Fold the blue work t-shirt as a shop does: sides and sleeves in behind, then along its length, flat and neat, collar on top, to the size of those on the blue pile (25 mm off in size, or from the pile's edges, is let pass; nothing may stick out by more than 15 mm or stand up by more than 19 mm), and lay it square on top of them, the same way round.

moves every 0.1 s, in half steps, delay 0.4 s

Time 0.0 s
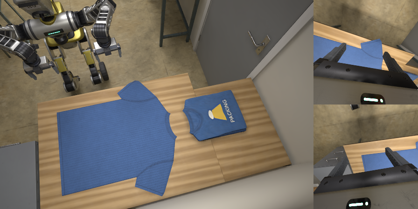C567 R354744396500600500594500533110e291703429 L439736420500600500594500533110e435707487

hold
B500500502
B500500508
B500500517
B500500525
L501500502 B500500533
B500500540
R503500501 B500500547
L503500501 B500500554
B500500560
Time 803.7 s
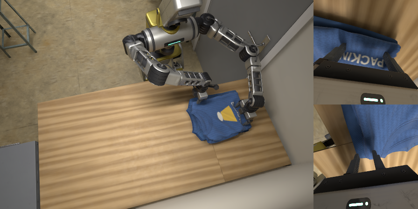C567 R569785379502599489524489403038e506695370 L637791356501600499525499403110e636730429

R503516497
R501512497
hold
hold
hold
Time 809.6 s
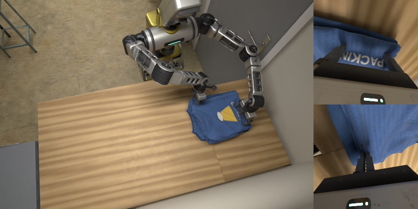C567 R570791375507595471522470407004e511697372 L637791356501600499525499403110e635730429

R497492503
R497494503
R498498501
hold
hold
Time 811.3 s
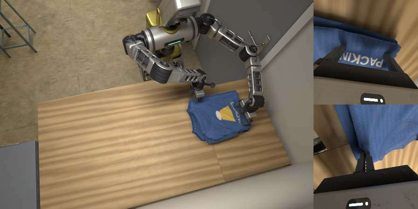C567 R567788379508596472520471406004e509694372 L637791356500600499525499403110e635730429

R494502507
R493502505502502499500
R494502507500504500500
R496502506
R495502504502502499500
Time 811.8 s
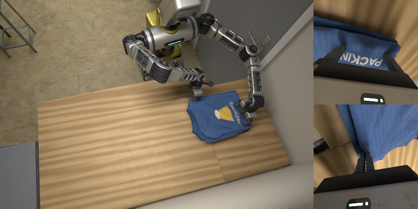C567 R566789381509596472516471406004e508693372 L636791356500600499525499403110e635730429

hold
hold
L496510502
R498500501
hold
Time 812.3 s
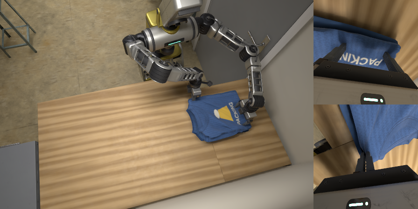C567 R565789382510596473514471405004e508692372 L636791356500600499525499403110e635730429

hold
R498502501
R498504501499500503500
R500506500
R500506500499498503500
R499506503
R499506503
R500504500501500502500
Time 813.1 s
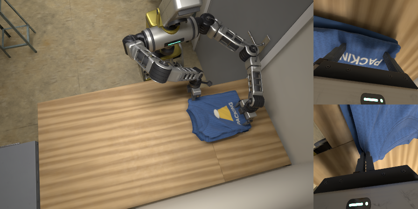C567 R565789382509596472514471405004e508693372 L636791356500600499525499403110e636730429

hold
R498502501
hold
R500502500501500502510
R499502503503500501505
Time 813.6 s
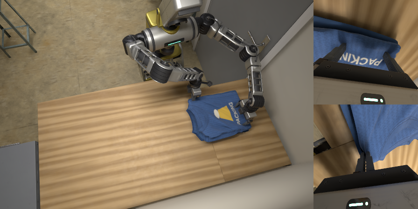C567 R565790382508596472516471406004e509693373 L636791356500600499525499403110e636730429

hold
R501500502504500500500
R500502504505500502512
R500502504
R500500504503500501503
R500500504504500500500
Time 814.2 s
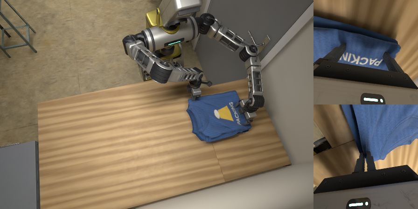C567 R564790383508596473516472405008e509693372 L636791356500600499525499403110e636730429

R498502505504500500500
R498502505
R501500506503500501504
R501500506
R499502507503500501500
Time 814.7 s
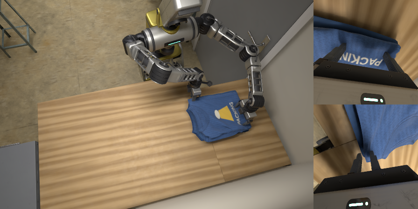C567 R564790384507597477516476404024e508694372 L636791356500600499525499403110e636730429

R497502508
R498500510503500501500
R498500510502498504500
R498502510502498504503
R498502510
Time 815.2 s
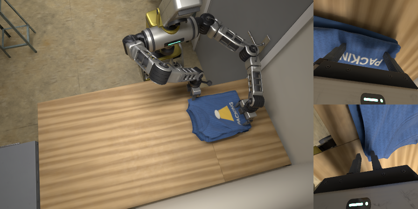C567 R564791386507597478516477404028e508695372 L636791356500600499525499403110e636730429

R498500510501500502500
R499500507
hold
hold
hold
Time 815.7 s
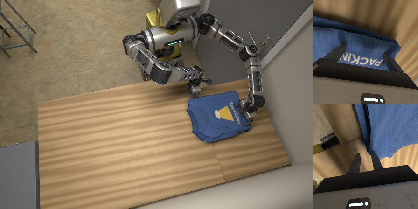C567 R563791389505598480517479404031e509695372 L636791356501600499525499403110e636730429

hold
R505484496505498498508
R510466493510496493520
R513452490513496490500 L496508500
R516446487515496489514
R522442481514496487500
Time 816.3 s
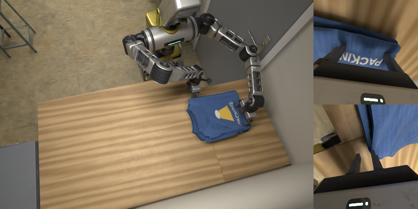C567 R563790390505598480518480404031e509695372 L636791356500600499525499403110e636730429

R530438478513496485515 L496510502
R534436472513496485500e467498488
R539438465513496485513e474502490
R544440461512496484500e483508490
R548444460511496484510
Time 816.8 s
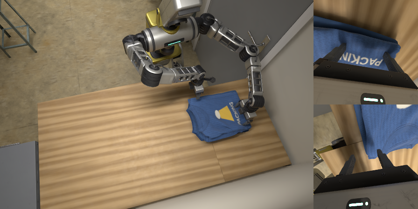C567 R568776386516599493520490403078e499692368 L636791356500600499525499403110e635730429

R547450458510498487500
R545458458508498488507
R542466462506498489500
R537472469505498491500
R521484482
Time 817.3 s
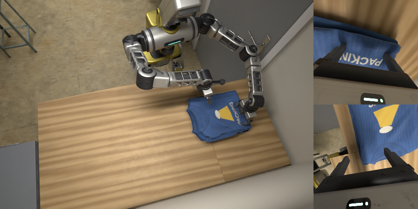C567 R580758376530595506523499403103e493694364 L636791356501600499525499403110e636730429

hold
hold
hold
R504502483499500498500
R505502467
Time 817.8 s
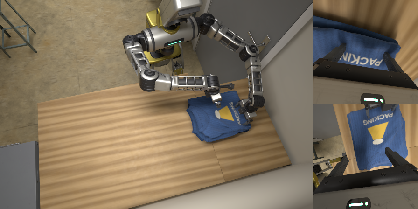C567 R587752369536593510524501403110e496697364 L636791356501600499525499403110e636730429

R507504456501500497500 L496510500
R509506450
R510506443501502497500
R510504439
R510506437498500496500
R510506439498500496500
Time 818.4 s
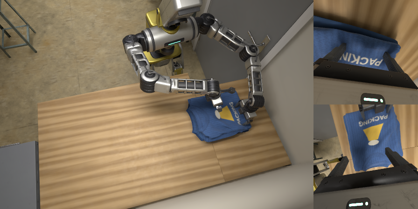C567 R589752361538592510525500403110e497700364 L636791356501600499525499403110e636730429

R509506441
R510504448501500497500
R509504455
R506504465499502498500
R505504481499502498500
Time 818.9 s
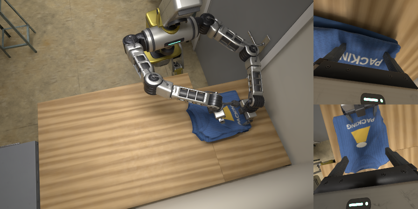C567 R591753346540591510524500403110e500705364 L636791356501600499525499403110e636730429

hold
R501500497
hold
R499500498500500500496
R495504493504506498500
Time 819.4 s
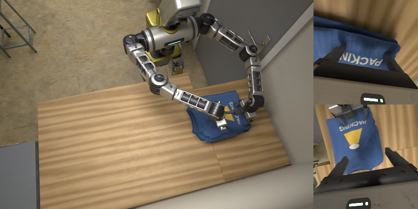C567 R593754337541590510523500403110e507709366 L636791356501600499525499403110e636730429

R489506490505512498495
R485508487507516497500
R485508485509518496494
R482510484511520495500
R482512484513522494494
R482512484513524494500
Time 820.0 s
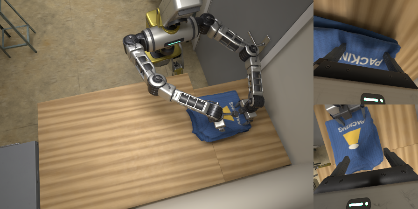C567 R591754336543590510518502402100e505709365 L636791356501600499525499403110e636730429

R479512483515524494493
R479514481515526494500
R480516480516526493493
R480516480518528492500
R480516480519528494493
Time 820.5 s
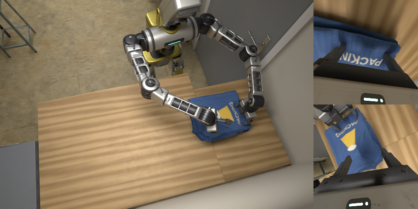C567 R585757331550586510495514401081e495711361 L636791356500600499525499403110e636730429

R480518480519528494500
R483520481521528493492
R483520481521530493500
R486520482521530493494e476512495
R488520481523528492500e480510498
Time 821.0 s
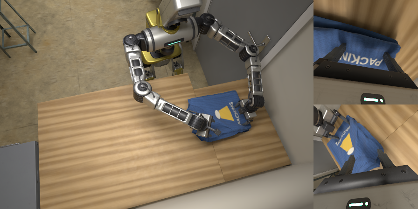C567 R580761326558581510474530408067e487714358 L636791356501600499525499403110e636730429

R488520481523528492494
R488522483523528492500
R491522484523526492494
R491524484525524491500
R491522484523524492495
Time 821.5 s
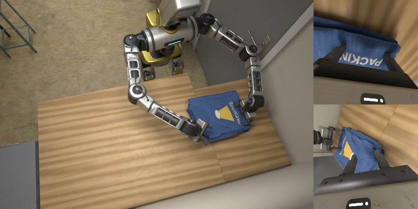C567 R576766322566575509453550427047e481718357 L636791356501600499525499403110e636730429

R491522484523524492500
R494522485523522492496
R494522487521520493500
R497520488521520493496
R497520488519518494500
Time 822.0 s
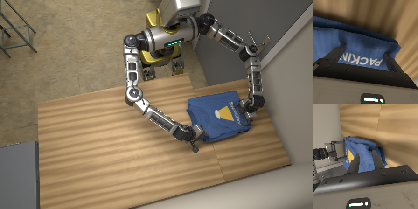C567 R573772318573568507443567453036e477724356 L636791356501600499525499403110e636730429

R498520490519516494500
R498516490517516495500
R499518492515514495496
R499516492514512496500
R500514496512510497500
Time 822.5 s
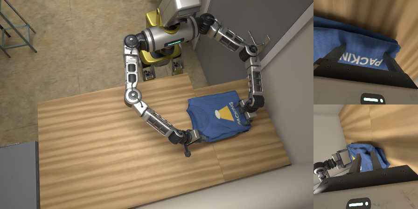C567 R572778314579561506441579480028e475731357 L636791356501600499525499403110e636730429

R501506497507506497500
hold
hold
hold
R503508501501498502500
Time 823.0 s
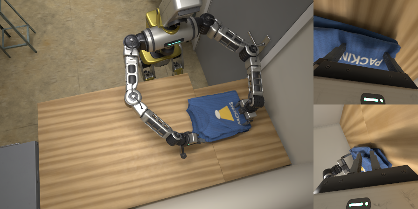C567 R572781313582557505443582496024e474734357 L636791356501600499525499403110e636730429

R507514501501496502500
R510520502501494502500
R510522502501494502503
R510522502501494502500
R510520502
R510520502501496502500
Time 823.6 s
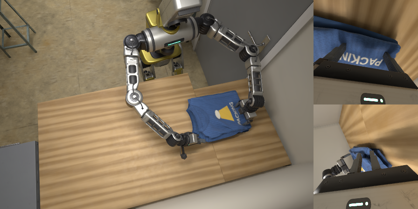C567 R573784313581558507442582495024e477736358 L636791356501600499525499403110e636730429

R507516501499496503500
R504508500
hold
hold
hold
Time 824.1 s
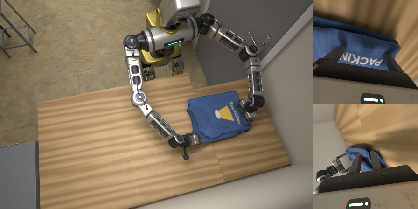C567 R575788314580559511442581493027e483738359 L636791356501600499525499403110e636730429

R502502499
R504504498
R504506500
R507508501
R509510500
R509510500
R507510501
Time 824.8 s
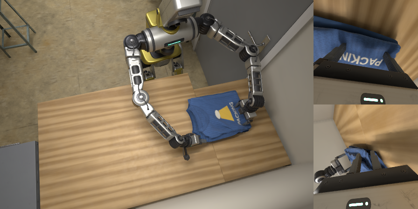C567 R575789314580559511441580492027e484739360 L636791356501600499525499403110e636730429

R507510501501500497500
R509510500
R508508499500500500500
R509508500
R504506500
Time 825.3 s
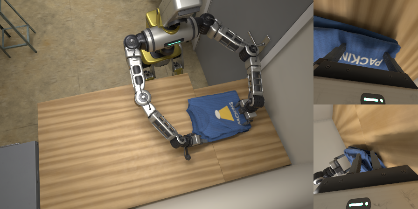C567 R577791315580559511441580492027e487740360 L636791356501600499525499403110e636730429

hold
hold
hold
R502502499
R504502500
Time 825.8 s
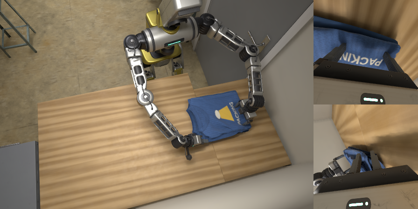C567 R579793315580559511442581492027e490741361 L636791356501600499525499403110e636730429

R507500501
R509500500
R510500502
R510500502
R512500503
R515500504
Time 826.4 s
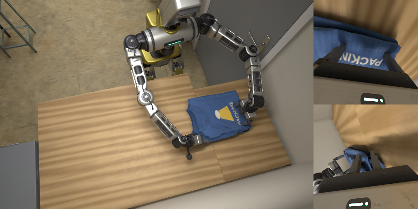C567 R580793315580559511442581492027e490741362 L636791356500600499525499403110e636730429

R512500503
R510500502
R512500503
R512498503
R510500502
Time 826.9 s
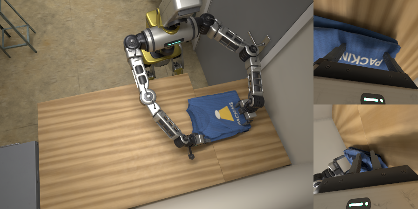C567 R583793316580559511442581492027e494741363 L636791356500600499524499403110e635730429

R510500502
hold
hold
R503500501
hold
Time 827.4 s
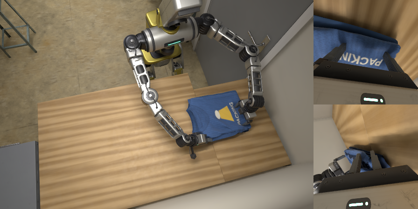C567 R585792316580559511442581492027e496741363 L636791356500600499524498403110e635730429

hold
R502502499500500500495
R503502501
hold
hold
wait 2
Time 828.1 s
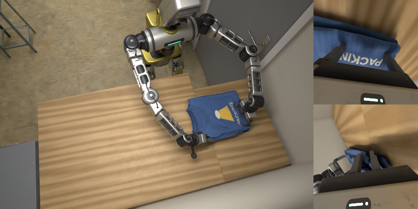C567 R586792317580559511442581492023e497741364 L636791356500600499524499403110e635730429

R499500498500502500490
R500500500
R502500499500500500500
L499512503
hold
L497510503
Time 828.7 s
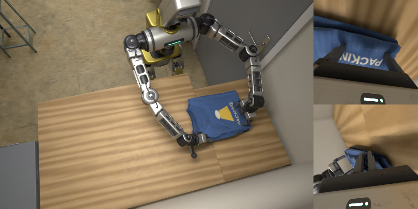C567 R586792317580559510442581492013e496741363 L636791356500600499524498403110e635730429

R500502500500500500495
hold
R502502499
L499510503
hold
R500500500500500500495
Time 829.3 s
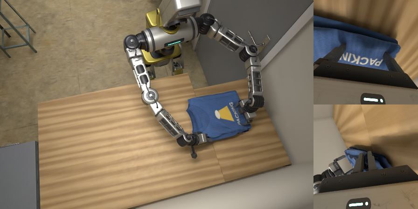C567 R586792317580559511442581492011e496741363 L636791356500600498524498403110e636730429

hold
hold
hold
hold
hold
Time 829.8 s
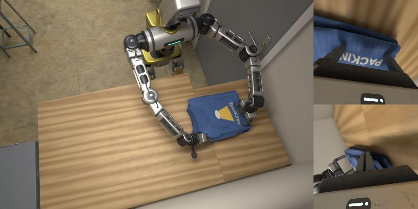C567 R586792317580559511442581492003e496741363 L636791356500600499524499403110e635730428

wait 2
R502498499
R502496499
R500494500
R497492499
R497492499
R497492499502500499500
R497494499
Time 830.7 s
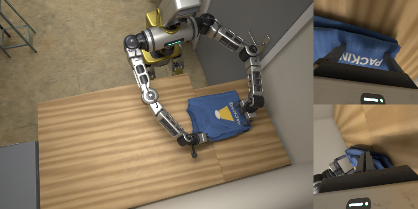C567 R586791317580559511442581492003e496741363 L636791356500600499524498403110e635730428

R497494497
R495496498501500497500
R494498501
R494500501501502497500
R491500500499504498500
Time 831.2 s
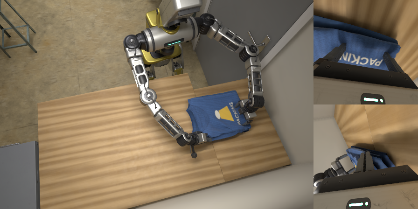C567 R585789317581558511442581493003e493740362 L636791356500600499524498403110e635730428

R489500500499504498500
R489500500502504499500
R490500502502504499500
R490500502
R489500500499502498500
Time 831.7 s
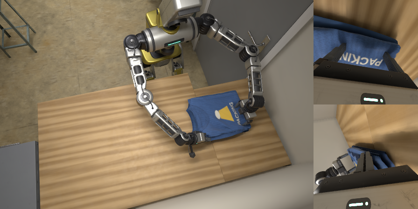C567 R583788317582556509444583493003e489740361 L636791356500600498524498403110e635730428

R492502501499502498500
R496502500
hold
hold
hold
